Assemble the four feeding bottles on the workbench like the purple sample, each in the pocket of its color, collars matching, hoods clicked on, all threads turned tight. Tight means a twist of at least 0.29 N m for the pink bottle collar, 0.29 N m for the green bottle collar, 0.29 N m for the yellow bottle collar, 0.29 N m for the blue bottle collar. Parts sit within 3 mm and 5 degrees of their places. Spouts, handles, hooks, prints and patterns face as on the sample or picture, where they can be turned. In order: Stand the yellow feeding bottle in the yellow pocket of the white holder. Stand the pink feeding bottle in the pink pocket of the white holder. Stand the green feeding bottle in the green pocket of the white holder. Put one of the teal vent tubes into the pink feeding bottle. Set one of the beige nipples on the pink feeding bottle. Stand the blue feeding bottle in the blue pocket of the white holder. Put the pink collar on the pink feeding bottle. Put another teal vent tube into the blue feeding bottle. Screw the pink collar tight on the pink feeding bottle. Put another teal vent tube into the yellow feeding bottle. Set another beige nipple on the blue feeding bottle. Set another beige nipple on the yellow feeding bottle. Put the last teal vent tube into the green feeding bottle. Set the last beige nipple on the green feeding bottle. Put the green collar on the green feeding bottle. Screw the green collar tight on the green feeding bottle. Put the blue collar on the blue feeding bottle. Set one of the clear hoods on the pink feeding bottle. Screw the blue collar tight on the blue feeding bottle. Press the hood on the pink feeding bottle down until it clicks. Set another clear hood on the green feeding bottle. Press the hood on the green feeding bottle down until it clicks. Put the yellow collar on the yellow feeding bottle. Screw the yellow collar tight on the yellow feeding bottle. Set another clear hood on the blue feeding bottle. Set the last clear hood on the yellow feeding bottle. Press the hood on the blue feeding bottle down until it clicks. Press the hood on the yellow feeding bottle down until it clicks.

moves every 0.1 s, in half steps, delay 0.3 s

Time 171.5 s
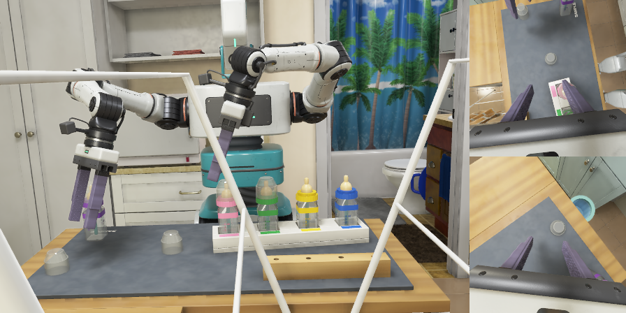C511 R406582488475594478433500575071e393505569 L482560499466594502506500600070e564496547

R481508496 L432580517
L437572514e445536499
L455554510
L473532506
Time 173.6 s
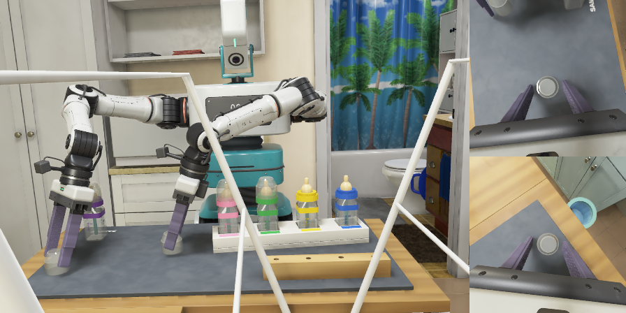C511 R394601485474594477433500574071e389516568 L456601506466594502505500600070e541519543

R500500500500500500492 L500500500500500500493
hold
hold
hold
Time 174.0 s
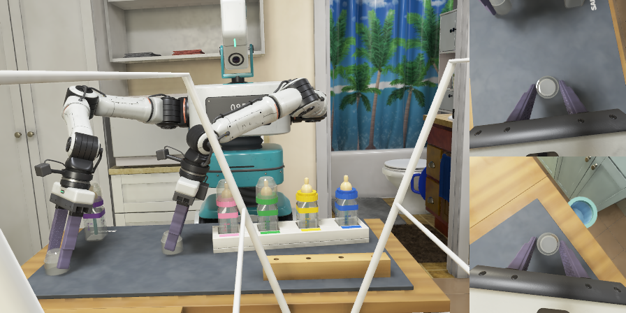C511 R394602485474594477433500574057e389516568 L456602506466594502505500600056e541519543

R506486501500498500500 L504486499
R517472504500494500500 L508468501e510474503
R544460510500484500500 L523440503e523452503
R571454517500474500500 L537418503
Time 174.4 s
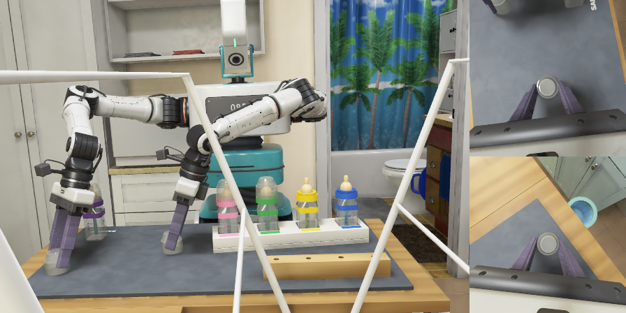C511 R394602485474594477433500574049e389517568 L456602506466594502505500600050e541519543

R591448520500466500500 L547404504
R600448523500464500500 L553400505
R602450523502462500500 L555398505e555440517
R602450523502462500500 L555400505e549444520
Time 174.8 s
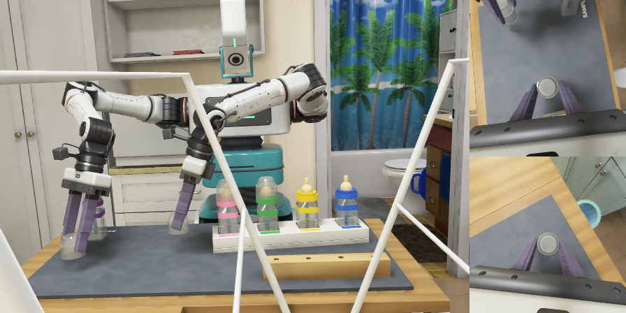C511 R406592487478594473422500563049e388512570 L462587506466594502505500600050e547510543

R602450525502462498500 L557406505e549454520
R602450523500462498500 L561418504e553464519
R602452523500462498500 L577446506e567472519
R602452523502462500500 L596476508
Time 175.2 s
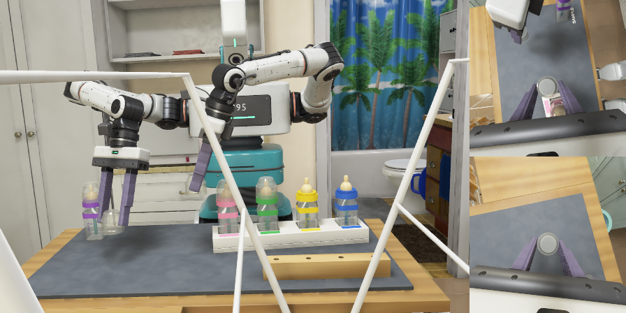C511 R431580493488594468406500535049e391505571 L476562507466594501505500600050e562494548

R604450523502462500500 L608492508
R604450523500464500500 L614498507
R602450523500464498500 L616500509e595502534
R602450523500462498500 L616502509e590504539
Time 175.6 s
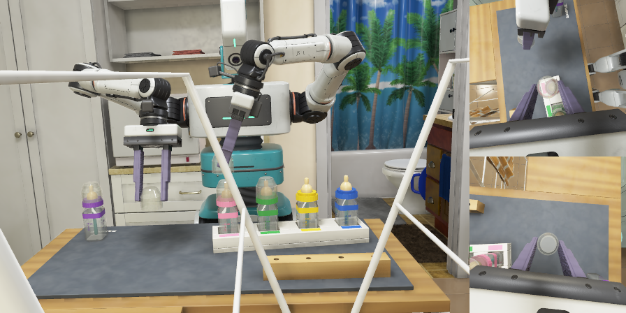C511 R454569498497594466400499506049e397500568 L496555509466594501505500600050e580490552

R602454523500460500500 L616500509e584512539
R604462525500460500500 L616502509e580520542
R608478524502460500500 L616504509e574524545
R612492524502460498500 L616506509e569526545
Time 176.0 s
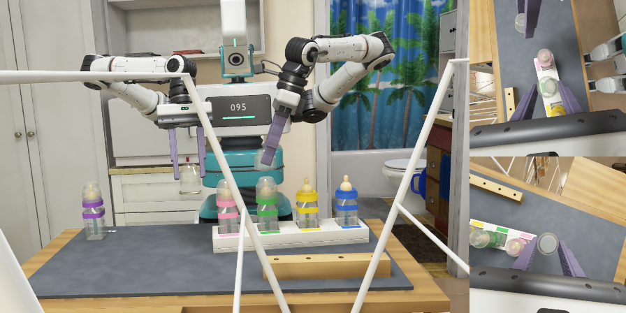C511 R473559503506594466402500481049e404496565 L519555511465594501505500600050e596491558

R614500525500458498500 L616504507e563526546
R612500526500458498500 L614504509e557528547
R613500527500458498500 L606506510e548530544
R612500526500458498500 L596508508e539528537
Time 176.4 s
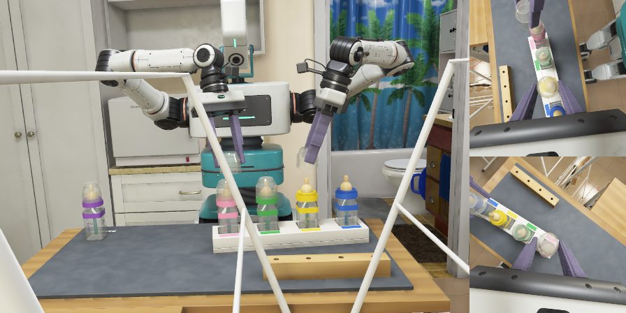C511 R498555508516594470412500452049e417494560 L545555513465594502505500600050e614497568

R606506522500460500500 L571508505e525520525
R593512520500466500500 L543508502e514512514
R567514515500476498500 L518506500e505504505
R540510509498484498500
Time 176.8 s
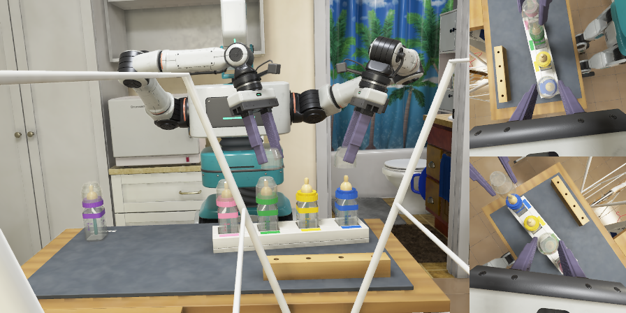C511 R522555514525594477432500426049e433495554 L567557515465594502505500600050e625503578

R517504504
R504502501500498498500
hold
hold
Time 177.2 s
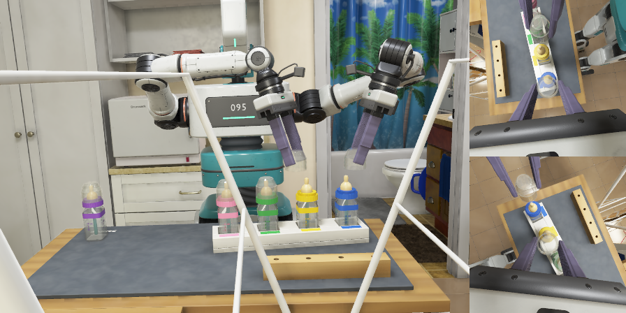C511 R535558517528594481446499416049e445498552 L571558515466594502505500600050e627505580

R507506495 L492506501
R517514490 L484516502
R524524485 L478526503
R524530485 L476534501
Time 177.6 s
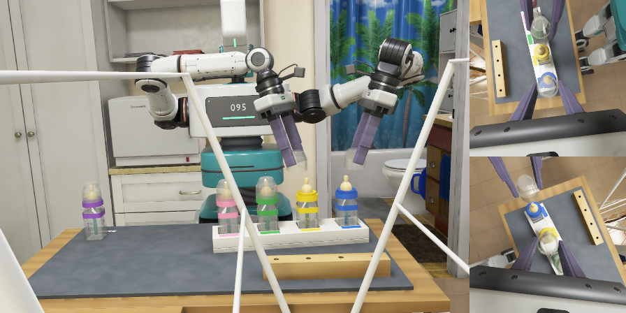C511 R536558517529594481446500416049e444499552 L570558515466594502505500600050e627505580

R515540490 L484542502
R505546495 L494544501
R502538500 L500534500
R498524500 L500524500
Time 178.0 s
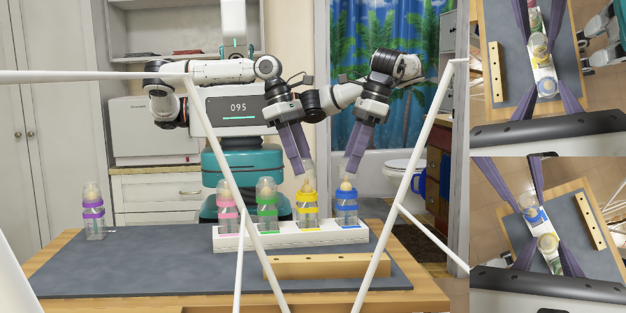C511 R541565514529594482446500416049e450503550 L566566515466594502505500600050e627507578

R498516500 L500516500
R500514500500500500515 L500514500500500500515
R500510500
L500504500
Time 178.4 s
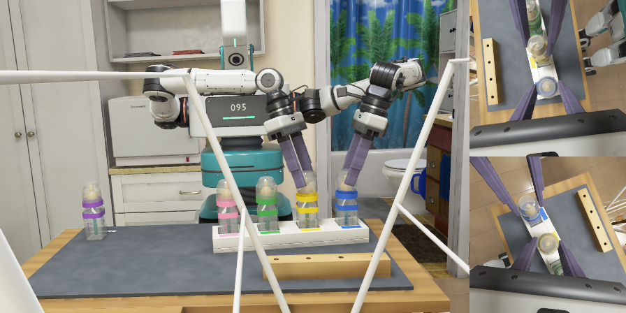C511 R541571514529594481446500416050e450505549 L565571515466594502505500600051e627508578

L500502500
hold
hold
hold
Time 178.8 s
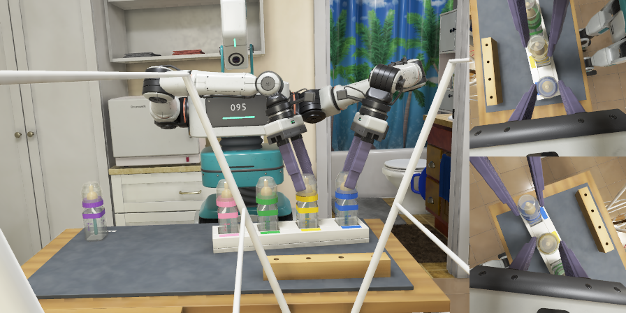C511 R541573514529594481446500416064e450506549 L565573515466594502505500600062e627509578

hold
R500482500 L500482500
R502462500 L500462500e494480503
R504454497 L494454501
R508458497500500500460 L490458501500500500460
R507472495500500500460 L492472499500500500460
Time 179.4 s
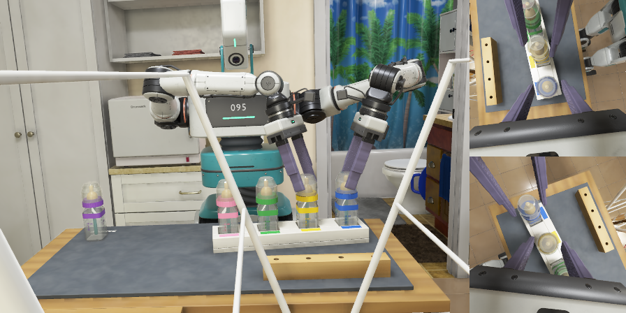C511 R541570514529594481446500416065e450505550 L566570515466594502505500600066e627507578

R507486495500500500460 L494486501500500500460
R504498497500500500463 L496496501500500500460
L498502500500500500476
R500506500 L500506500
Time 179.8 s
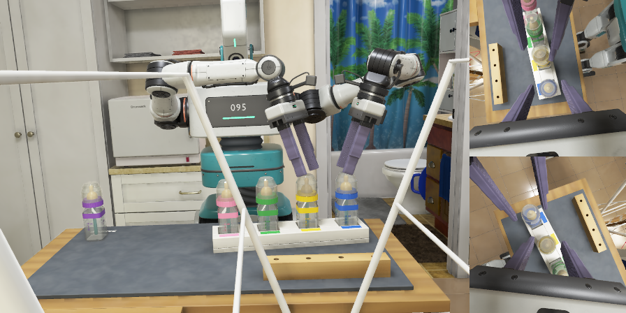C511 R542562513529594482446500416044e452502551 L564562515466594502505500600053e626505578

R500508498 L500510500
R500510498 L500510500
R500510500 L500510500
R498512500 L500512500
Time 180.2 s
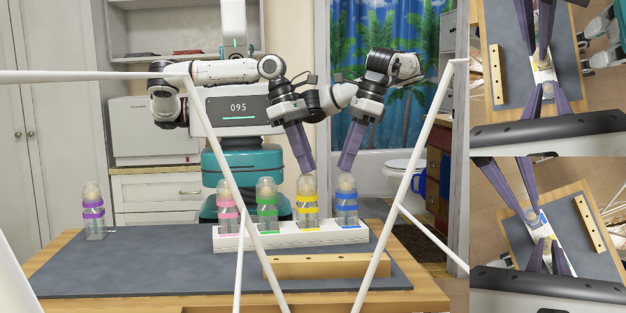C511 R543563513529594482446500416018e452503551 L563563515466594502505500600018e626505578

R500516500 L502516500
R500520500 L502520500
R500522500 L500522500
R500524500 L500524500
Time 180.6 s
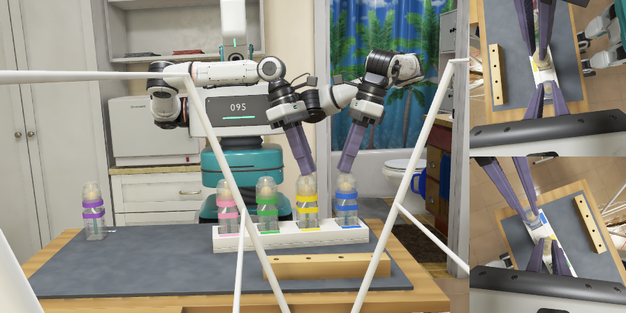C511 R542564513529594481446500416018e452503550 L563564515466594501505501600018e626505578

R500526500 L502526500
hold
hold
R498514500 L502516500
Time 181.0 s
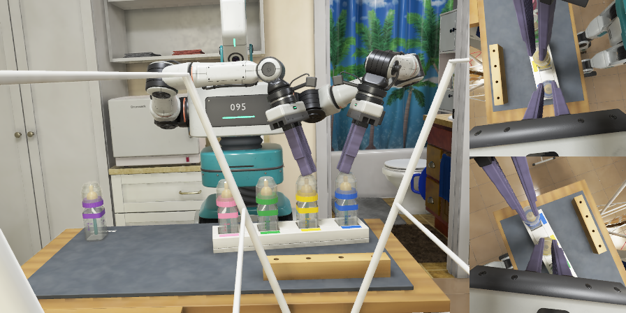C511 R543564513530593480446500416018e452503550 L563564515466594501505501600018e626506578

R498500502 L502502500
R495478507 L505480505502502498500
R486458520500500502540 L512458515499502494540
R467458543500500500540 L527456533498500486540
R450470561500500500540 L543470549499500478540e512484533
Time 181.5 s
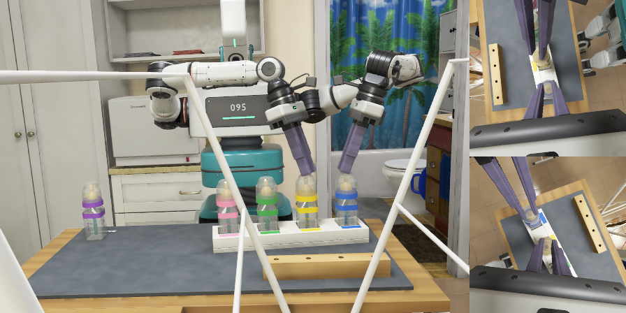C511 R542563513529594481446500416018e451502551 L564564515466594502505500600018e626505578

R439480571500500500540 L554480557499500474540e515488540
R436484577502500500540e426468522 L558484561498500472540
R440486577502500502540 L556486559500500472535
R446488566502500502536 L549486552501500476500
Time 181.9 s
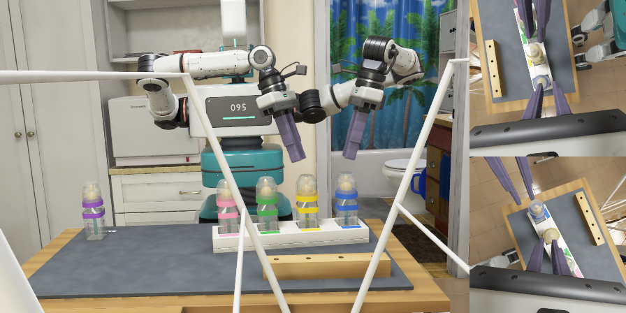C511 R534555523529594481446499416022e439496553 L571555523478598501506500600044e629503585

R462492547 L535492536500500482500
R476496529 L521496521501500490500
R490500513 L511498509
L502500502502500498500
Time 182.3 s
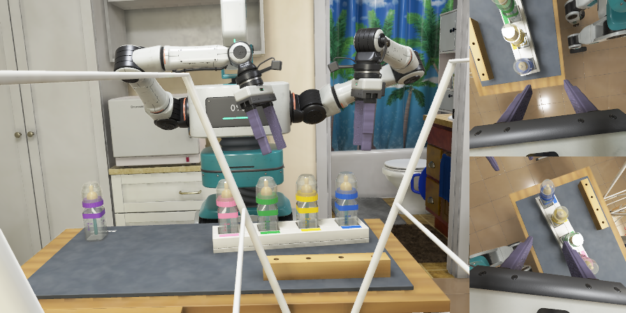C511 R522552537529594481446500416083e428491557 L581552534495600500505501600088e631504591

hold
R500500500
hold
hold
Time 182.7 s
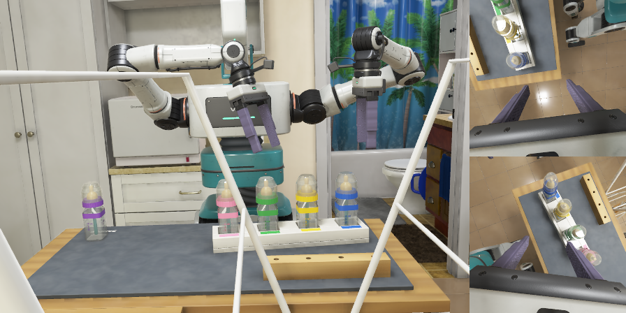C511 R519552541529594481446500416090e425491558 L584552537500600500505500600090e632504592

hold
hold
hold
hold
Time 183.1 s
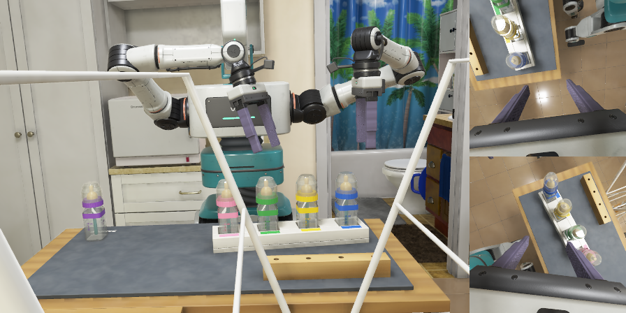C511 R519552541529594482446500416090e425491558 L584552537500600500505500600090e632504592

hold
hold
hold
hold
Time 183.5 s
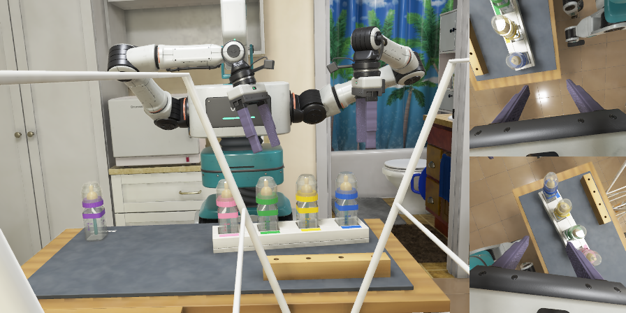C511 R519552541529594482446500416090e425491558 L584552537500600500505500600090e632504592

done
